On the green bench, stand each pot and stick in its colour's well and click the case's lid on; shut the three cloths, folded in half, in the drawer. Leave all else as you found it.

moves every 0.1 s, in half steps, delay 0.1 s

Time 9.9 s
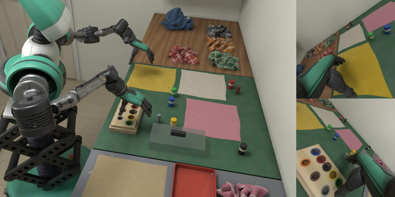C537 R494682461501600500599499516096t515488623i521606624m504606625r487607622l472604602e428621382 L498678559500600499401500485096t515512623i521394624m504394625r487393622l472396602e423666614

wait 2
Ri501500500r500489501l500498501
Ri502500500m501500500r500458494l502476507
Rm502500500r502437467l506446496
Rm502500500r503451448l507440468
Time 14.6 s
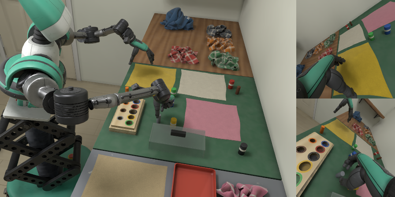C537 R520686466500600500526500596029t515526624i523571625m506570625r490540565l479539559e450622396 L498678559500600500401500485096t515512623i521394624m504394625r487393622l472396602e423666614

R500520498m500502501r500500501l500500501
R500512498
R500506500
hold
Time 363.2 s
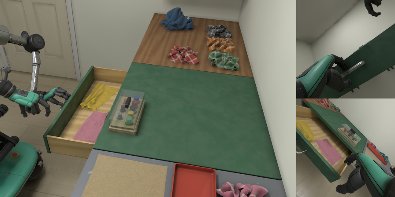C537 R391685457509600501599491508074t515502625i524591626m507591625r490540566l479539559e315666388 L401725527591537480463593508035t515478624i524428625m507428625r490460566l479461560e340678606

hold
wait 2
Lt500496500i500504500m500505500
hold
Li500504500m500505500
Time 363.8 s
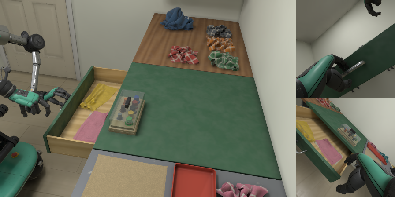C537 R391685457509600501599491508074t515502625i524591626m507591625r490540566l479539559e315666388 L401725527591537480463593508030t515476624i524430625m507431625r490460566l479461560e340678605

Lt500497500i500504500m500505500
Li500504500m500505500
Lt500497500i500505500m500505500
Lt500497500i500505500m500505500
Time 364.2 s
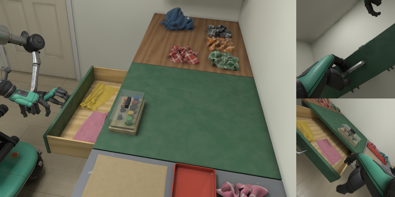C537 R391685457509600501599491508074t515502625i524591626m507591625r490540566l479539559e315666388 L401725527591537480463593508020t515472624i524436625m507438625r490460566l479461560e340678605

Lt500497500i500505500m500505500
Lt500497500i500505500m500505500
Lt500497500i499505500m500505500
Lt500496500i499505500m500505500
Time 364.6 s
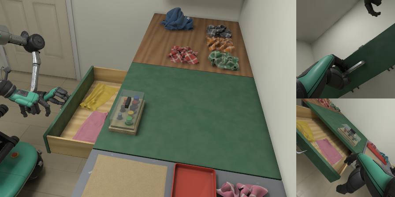C537 R391685457509600501599491508074t515502625i524591626m507591625r490540566l479539559e315666388 L401725527591537480463593508011t515469624i524442625m507443625r490460566l479461560e340678605

Lt500496500i500505500m500505500
Lt500496500i500505500
Lt500496501i500504500
Lt500496501
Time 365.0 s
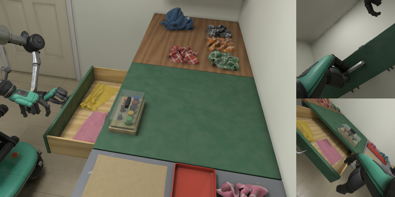C537 R391685457509600501599491508074t515502625i524591626m507591625r490540566l479539559e315666388 L401725527591537480463593508000t515464624i524448626m507449625r490460566l479461560e340678605

Lt500495500
Lt500493498i499504499m499503499
Lt502481493i497510496m499509496r500500498l500500498
Lt504471486i495517492m498513492r500500497
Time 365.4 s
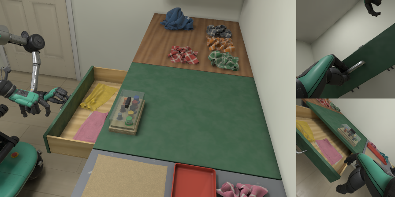C537 R391685457509600501599491508074t515502625i524591626m507591625r490540566l479539559e315666388 L401725527591538480463593508000t515461625i524449626m506452624r490460565l479461559e340678605

Lt504468483i495518491m499513491r500500497l501500497
Lt504468483i495517492m498512492r500500497
Lt503469484r500500497l501499497
Li495517492r500500497
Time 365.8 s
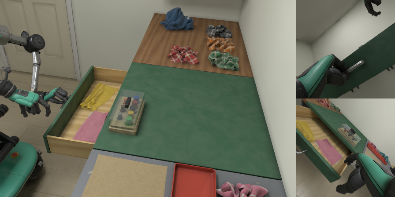C537 R392685457509600501599491508074t515502625i524591626m507591625r490540566l479539559e315666388 L401726527590538480463593508000t516458623i523450625m505456622r490460562l479461556e340679605

Lm499509495r500500497l500500498
Lt503470485r500499497l500500498
Ll500500498
Lm499509494r500499498l500499498
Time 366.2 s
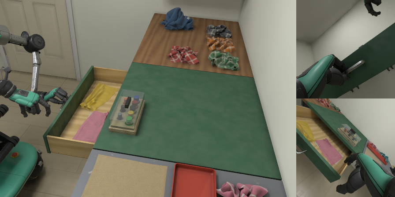C537 R392685457509600501599491508074t515502625i524591626m507591625r490540566l479539559e315666388 L401726527591538480463593508000t516459624i523450625m506457622r491459558l479460553e340679605

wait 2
L498496500t502470485r499499499l500499499
L502496500
L508496498
L514496497
L520496496r500499499
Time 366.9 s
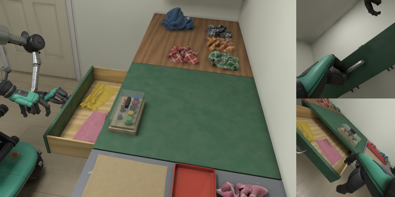C537 R391685457509600501599491508074t515502625i524591626m507591625r490540566l479539559e315666388 L402726527590538480463593508000t516458624i523451625m505458622r490458556l478458551e340679605

L526494496
L528492496i496515493
L526492496t504469484r500499500
L538492496
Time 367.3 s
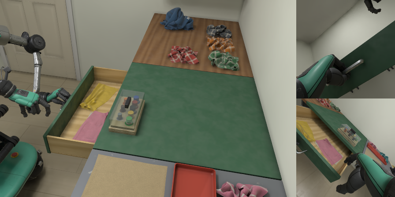C537 R391685457509600501599491508074t515502625i524591626m507591625r490540566l479539559e315666388 L405726526590537480463593508000t515459624i522454624m505458622r490457556l478458551e341679604

L550492493e519494486
L558492492
L562492493
L564492492
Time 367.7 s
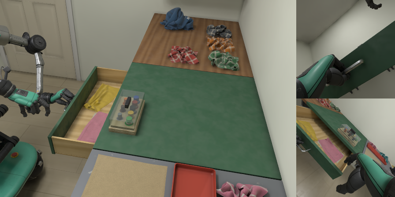C537 R391685457509600501599491508074t515502625i524591626m507591625r490540566l479539559e315666388 L413726524590537479464593508000t515459624i522454624m505458622r490457556l478458551e344679601

L564492492
L563492490
L563492490
L563492490e523496474
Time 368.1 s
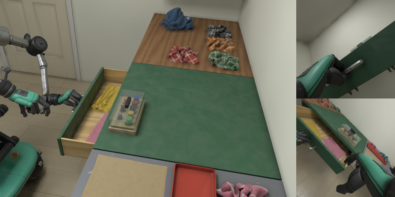C537 R391685457509600501599491508074t515502625i524591626m507591625r490540566l479539559e315666388 L424726522590537479464593508000t515459624i522454624m505458622r490457556l478458551e347680597

L563492490e525496474
L563492490e523498473
L563492490
L563492490
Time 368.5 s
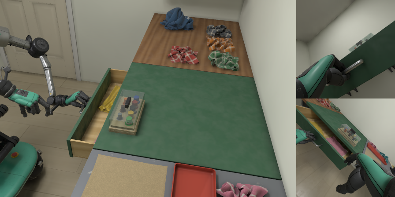C537 R391685457509600501599491508074t515502625i524591626m507591625r490540566l479539559e315666388 L433726521591537479464593508000t515459624i522454624m505458622r490457556l478458551e351680593

L561492491
L561492491
L563492490
L563492490
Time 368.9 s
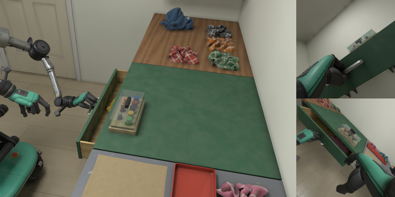C537 R391685457509600501599491508074t515502625i524591626m507591625r490540566l479539559e315666388 L443726519590537479464593508000t515459624i522454624m505458622r490457556l478458551e353680587

L563490490
L561490491
L559490491e520494453
L556492492e518494453
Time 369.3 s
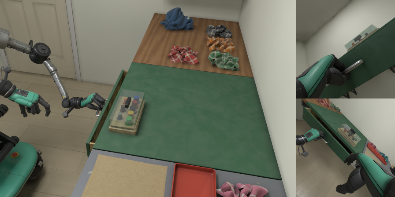C537 R391685457509600501599491508074t515502625i524591626m507591625r490540566l479539559e315666388 L455726517590537479464593508000t515459624i522454624m505458622r490457556l478458551e357681577

L552490493
L540492493i497513493
L528492496
L518492498
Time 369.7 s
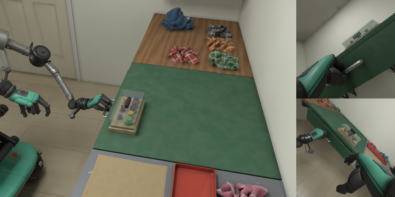C537 R391685457509600501599491508074t515502625i524591626m507591625r490540566l479539559e315666388 L463726516591537480464593508000t515459624i522454624m505458622r490457556l478458551e359681571

hold
hold
L512492497
L514492497
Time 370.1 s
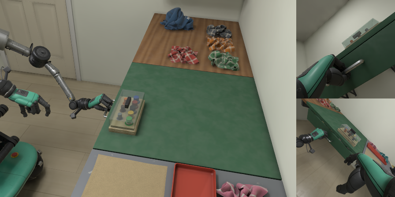C537 R391685457509600501599491508074t515502625i524591626m507591625r490540566l479539559e315666388 L463726515591537480464593508000t515459624i523455624m505458621r490457556l478458551e359681571

L518492496
L520492496
L522492497
L524492497
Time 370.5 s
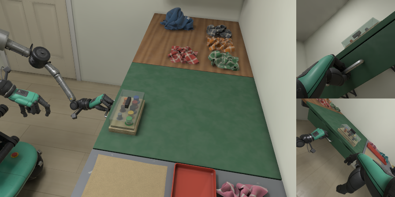C537 R391685457509600501599491508074t515502625i524591626m507591625r490540566l479539559e315666388 L465726515591537480464593508000t515459624i523455624m505458621r490457556l478458551e359682569

L526492496
L525492494
L523492495
L524492497
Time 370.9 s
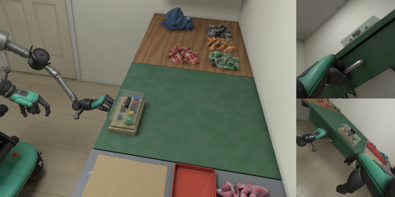C537 R391685457509600501599491508074t515502625i524591626m507591625r490540566l479539559e315666388 L468726515591537480464593508000t515459624i523455624m505458621r490457556l478458551e360682564

L524492497
L524492497
L524492497
L524494497
